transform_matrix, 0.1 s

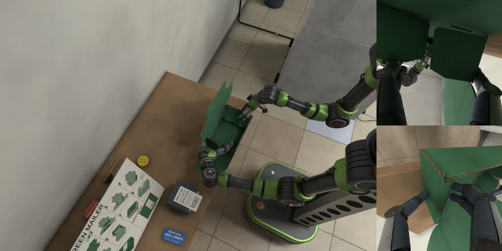R 501 -103 853, 37 45 -81, -16 90 41, 42, tips 0 -29 144, 12 32 146, -12 28 146. L 548 96 874, -7 -98 -20, 99 -4 -16, 126, tips 0 74 145, 12 -73 146, -12 -72 146. Base. Camera 411 656 2043, 23 -42 -88, -88 -47 -1
right matrix: -0.913 -0.164 0.374 0.501 0.021 0.895 0.445 -0.103 -0.408 0.414 -0.814 0.853; gripper: 0.042; thumb: 0.000 -0.029 0.144; index: 0.012 0.032 0.146; middle: -0.012 0.028 0.146
left matrix: -0.151 0.986 -0.070 0.548 0.212 -0.037 -0.976 0.096 -0.965 -0.162 -0.204 0.874; gripper: 0.126; thumb: 0.000 0.074 0.145; index: 0.012 -0.073 0.146; middle: -0.012 -0.072 0.146
base: 0.000 0.000 0.000

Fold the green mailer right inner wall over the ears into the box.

right matrix: -0.911 -0.117 0.396 0.504 0.018 0.947 0.321 -0.105 -0.413 0.300 -0.860 0.840; gripper: 0.036; thumb: 0.000 -0.026 0.144; index: 0.012 0.025 0.145; middle: -0.012 0.025 0.146
left matrix: -0.116 0.991 -0.065 0.544 0.211 -0.040 -0.977 0.095 -0.971 -0.128 -0.204 0.867; thumb: 0.000 0.072 0.145; index: 0.012 -0.073 0.147
